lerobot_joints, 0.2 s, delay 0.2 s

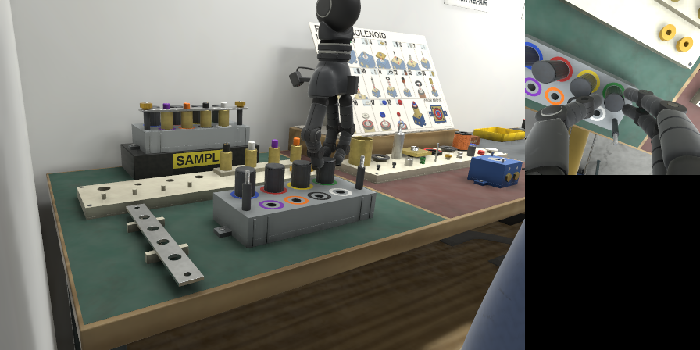R joints 129 27 -125 127 -58 18 -106, 593 -94 102, 0 0 -100, 37 -93 0, 34, tips 0 -29 176, 15 28 178, -15 28 178. Torso joints 604. Base. Camera 55 386 268, 81 -51 -28, -52 -85 4
{"j1.pos": 128.5, "j2.pos": 26.6, "j3.pos": -124.8, "j4.pos": 127.4, "j5.pos": -57.8, "j6.pos": 17.8, "j7.pos": -106.5, "grip.pos": 22, "thumb_x.pos": 0.0, "thumb_y.pos": -28.6, "thumb_z.pos": 176.0, "index_x.pos": 15.2, "index_y.pos": 27.7, "index_z.pos": 178.0, "middle_x.pos": -15.2, "middle_y.pos": 27.9, "middle_z.pos": 177.8, "t1.pos": 604.4, "forward.pos": 0.0, "left.pos": 0.0, "turn_left.pos": 0.0}

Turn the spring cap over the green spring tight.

{"j1.pos": 128.5, "j2.pos": 26.6, "j3.pos": -125.1, "j4.pos": 127.4, "j5.pos": -57.5, "j6.pos": 17.7, "j7.pos": -108.1, "grip.pos": 21, "thumb_x.pos": 0.0, "thumb_y.pos": -25.8, "thumb_z.pos": 176.7, "index_x.pos": 15.2, "index_y.pos": 24.2, "index_z.pos": 178.0, "middle_x.pos": -15.2, "middle_y.pos": 28.3, "middle_z.pos": 177.7, "t1.pos": 604.5, "forward.pos": 0.0, "left.pos": 0.1, "turn_left.pos": 0.0}
